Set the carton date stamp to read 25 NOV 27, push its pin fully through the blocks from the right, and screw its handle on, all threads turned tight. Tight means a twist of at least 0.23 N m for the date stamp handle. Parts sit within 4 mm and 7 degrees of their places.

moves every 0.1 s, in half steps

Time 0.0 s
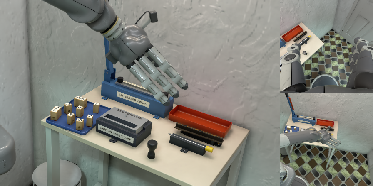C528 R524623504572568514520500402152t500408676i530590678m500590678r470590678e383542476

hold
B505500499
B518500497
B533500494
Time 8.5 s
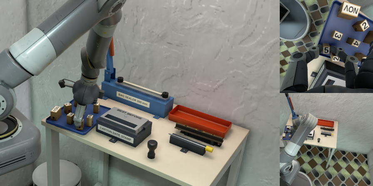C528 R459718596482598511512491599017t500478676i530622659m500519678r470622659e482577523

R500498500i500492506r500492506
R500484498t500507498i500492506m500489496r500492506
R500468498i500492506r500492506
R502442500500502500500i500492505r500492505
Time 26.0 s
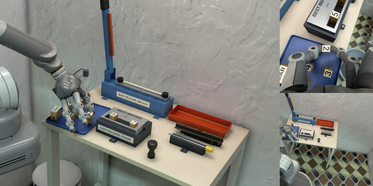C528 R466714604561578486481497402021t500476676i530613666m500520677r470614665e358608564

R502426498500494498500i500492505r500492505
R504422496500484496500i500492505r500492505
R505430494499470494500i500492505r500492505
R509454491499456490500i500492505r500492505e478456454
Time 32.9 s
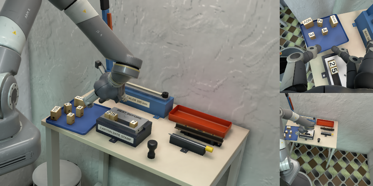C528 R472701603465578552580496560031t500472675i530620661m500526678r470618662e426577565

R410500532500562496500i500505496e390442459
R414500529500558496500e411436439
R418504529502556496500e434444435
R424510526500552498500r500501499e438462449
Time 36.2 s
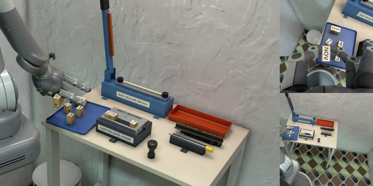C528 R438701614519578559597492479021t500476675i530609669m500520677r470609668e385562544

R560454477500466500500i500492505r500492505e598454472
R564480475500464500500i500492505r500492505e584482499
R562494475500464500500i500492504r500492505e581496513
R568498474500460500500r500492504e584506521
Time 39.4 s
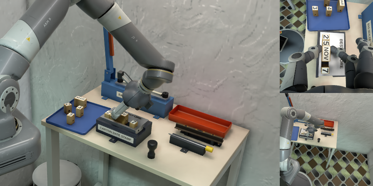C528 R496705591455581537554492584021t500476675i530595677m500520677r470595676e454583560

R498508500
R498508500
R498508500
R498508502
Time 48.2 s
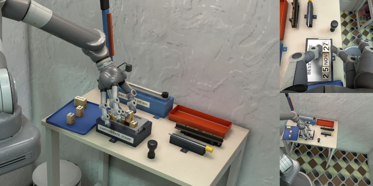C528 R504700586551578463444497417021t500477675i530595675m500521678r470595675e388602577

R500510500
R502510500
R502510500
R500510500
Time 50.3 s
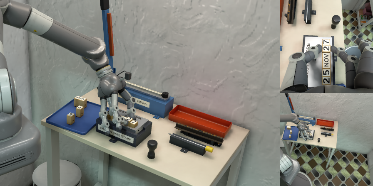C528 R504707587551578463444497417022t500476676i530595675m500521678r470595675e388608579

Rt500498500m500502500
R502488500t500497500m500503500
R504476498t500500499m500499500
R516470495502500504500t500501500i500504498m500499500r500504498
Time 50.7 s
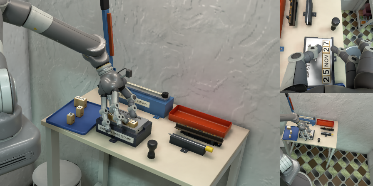C528 R505704586551578463444496417025t500475675i530595675m500523678r470595675e388606579

R533470489505500508500i500516492m500499500r500516492
R561480481509500513500i500520489r500520489
R580492475511500517500i500516490r500516490
R592498472514500521500i500514490r500514489e620462494
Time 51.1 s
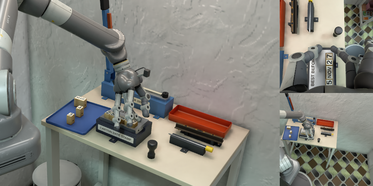C528 R519701582542585468445496417024t500475676i530615665m500523678r470614665e403597578

R600498472514498521500i500510492r500510492e631464485
R602498469516498521500i500508494r500508494e636466473
R602496469516500521500t500499500e637474462
R600498470516500521500r500502499e635486457
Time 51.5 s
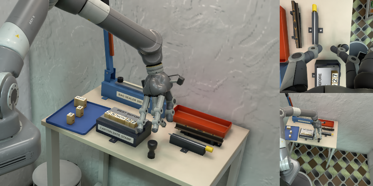C528 R541700576527594477446495416024t500475676i530624657m500523678r470624657e433591573

R600502470516498521500e633500453
R600506470516498521500e632516449
R600516470516500521500e632534445
R600526470516500521500e629554439
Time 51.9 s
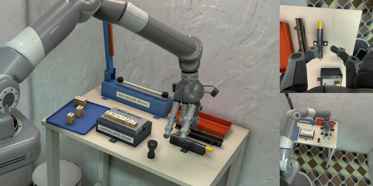C528 R563703570511599487447495416025t500475676i530625657m500523678r470623658e462595563

R592532472516500519500r500502498
R580538475513500517500
R559532481511500513500
R535522489509500507500
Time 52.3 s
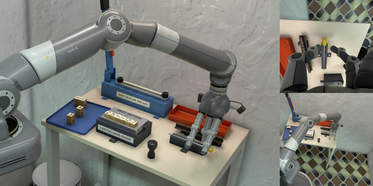C528 R579710565498600496447495415025t500475676i530624657m500523678r470623659e486611550

R516510497
hold
hold
hold
hold
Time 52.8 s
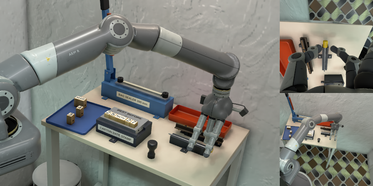C528 R580710565498600497447497415025t500475676i530624657m500523678r470623659e488613548

hold
hold
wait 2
R500516502500498500500
R502530502
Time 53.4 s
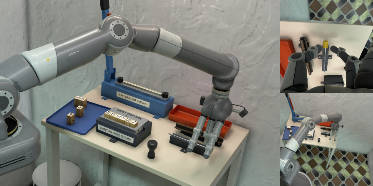C528 R580713565498600497448496415025t500475676i530624657m500523678r470623659e488614548

R502536500
R502532500
R500526500
R500518500500500500500t500504500m500496500r500502498
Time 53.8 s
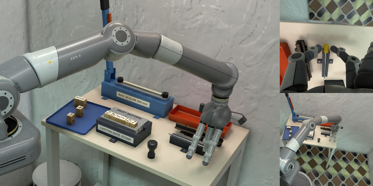C528 R580719565498600497448496415025t500475676i530624657m500522678r470623659e490619548

R500508500t500505500m500495500
R500504498t500505500m500495500
Rt500505500m500495500
Rt500501500m500499500
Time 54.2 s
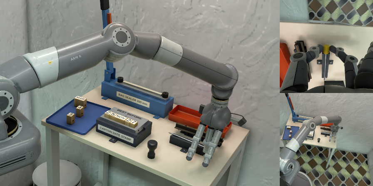C528 R580720565498600497448496415016t500479676i530624657m500518679r470622659e490619547

Rt500510496i500498501m500484493r500501499
Rt500520491i500495504m500469484r500497502
R500498500t500527486i500493506m500459476r500493505
R500486500t500526487i500492506m500461477r500492506
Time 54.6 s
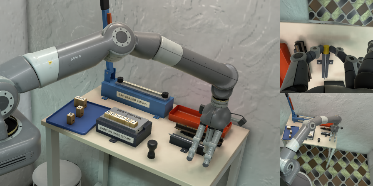C528 R580720565498600497448496415012t500481675i530619662m500516677r470613666e490619547

R498472500i500492506m500460478r500495504
R488464497496500502500i500492506r500498501
R477466492491500507500i500492505m500460477
R463480487485500511500i500492505r500499500
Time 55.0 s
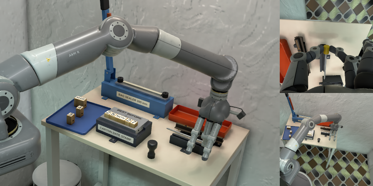C528 R577713564495600492448491415012t500481675i530609669m500516677r470609670e488615549

R448494480479500514500i500492505r500495503
R438500477475500516500i500492505r500493504
R434500475473500516500i500492505r500493504
R440500477475500516500
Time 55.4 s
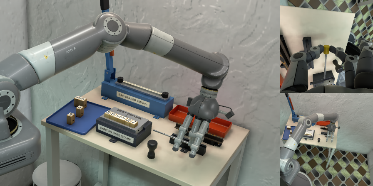C528 R563713558485596475450470419012t500481675i530600675m500516677r470602673e483614554

R450500480479500514500i500497501r500496502
R465502485485502511500
R477502492491500507500
Rt500525488i500498501r500497501
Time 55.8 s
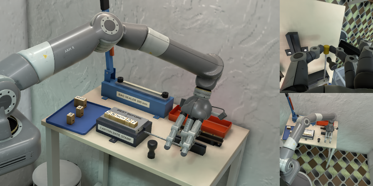C528 R556713555479592466452460422012t500481675i530597675m500516677r470599675e480616558

R496500500498500502500
hold
Ri500498500r500498501
hold
R500500498
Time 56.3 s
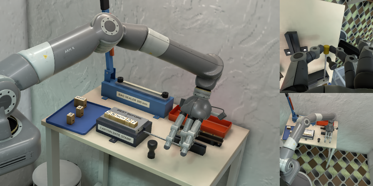C528 R556713555478591465452459422012t500481675i530594676m500516677r470596676e480616558

R500502500
R498504502
R492504503
R488504505
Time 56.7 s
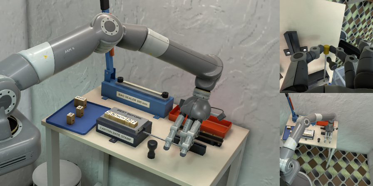C528 R556713556478591465452459422012t500481675i530594676m500516677r470595676e480616558

R489504509
R487502509
R487500509
R487498509
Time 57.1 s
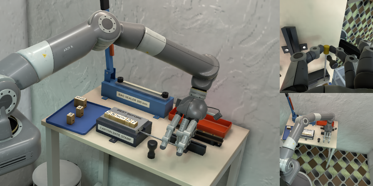C528 R552714557478591465452459422012t500481675i530594676m500516677r470595676e478615560

R485500509
R483500509
R479498514
R475498516
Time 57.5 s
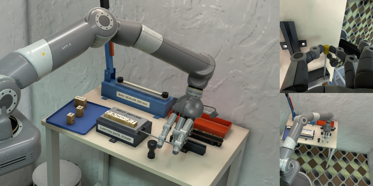C528 R549714559479591465452459422012t500481675i530594676m500516677r470595676e475613562

R477500516
hold
hold
hold
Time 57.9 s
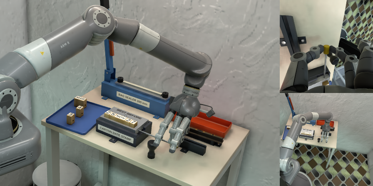C528 R547714560479591465452459422012t500481675i530594676m500516677r470595676e473612563

R485500511
R475500516
R472500520
R472500520
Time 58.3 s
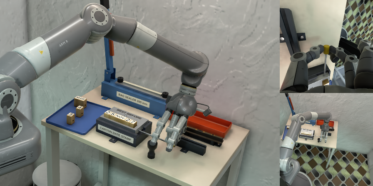C528 R544714562479591465452459422012t500481675i530594676m500516677r470595676e471611564

R473500518
R473500518
R477500516
R483500511
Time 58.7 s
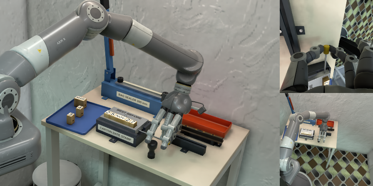C528 R540714565479591465452459422012t500481675i530594676m500516677r470595676e468610566

R489502509
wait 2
R492500505
Rt500519492m500469484
R496500504t500507498m500489496
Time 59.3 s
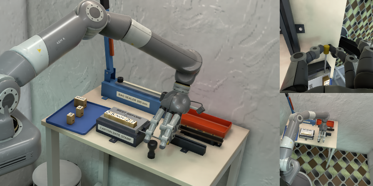C528 R539714565479591465452459422013t500481675i530594676m500517678r470595676e467609566

R498500502t500499500m500501500
Rt500498500m500502500
Rt500497500m500502500
hold
R502500498t500498500i500502499m500502500r500502499
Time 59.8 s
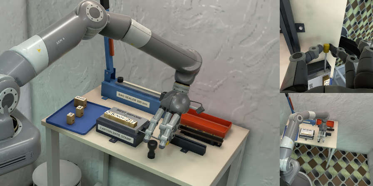C528 R539714566478591465452459422018t500478675i530594676m500520678r470595676e467609566

R513500491i500510495r500510495
R525502484t500498500i500520489m500502500r500517491
R533504485m500502500r500517490
R534506493i500518488r500515490
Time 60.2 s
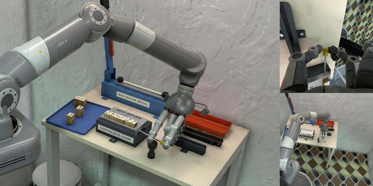C528 R544714563478591465452459422022t500476675i530611667m500522678r470610669e471612564

R527508508i500513491r500511491
R517510517i500509493r500510492
R507508515i500505496r500507494
R501506512
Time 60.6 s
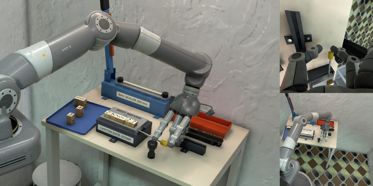C528 R548716566478591465452459422024t500476675i530623658m500523678r470623658e475617563

hold
Rr500501499
hold
hold
R496506500
